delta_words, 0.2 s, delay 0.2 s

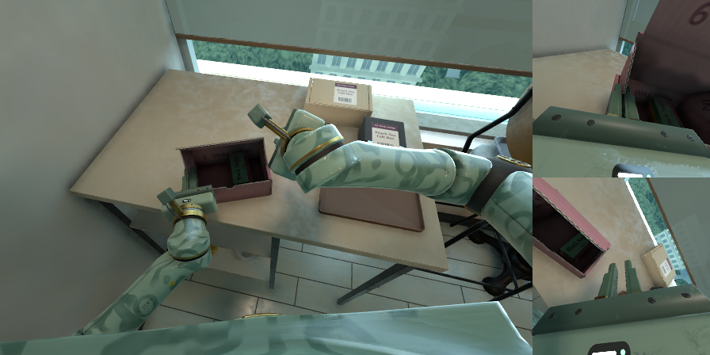R 33 360 355, -17 60 78, 41 -68 61, 14. L -193 486 353, -21 12 97, 98 -5 22, 2. Base. Camera 583, 0 82 57, 100 0 0

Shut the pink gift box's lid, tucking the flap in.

R left 23 up 36 away 33 tipnear 6 ccw 18 tipright 23 open 1 L down 1 tipaway 0 close 2 B500500500
